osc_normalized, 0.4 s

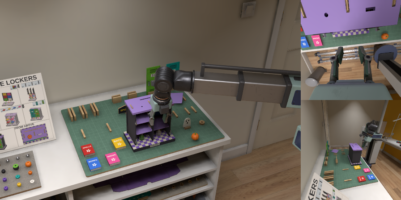R 459 629 181, 23 -3 -97, -8 -100 2, 44. Base. Camera -616 1138 1095, 75 -33 -57, -39 -92 1

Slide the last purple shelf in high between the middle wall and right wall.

[0.232, -0.449, 0.231, -0.028, 0.070, -0.191, -0.75, 0.000, 0.000, 0.000]
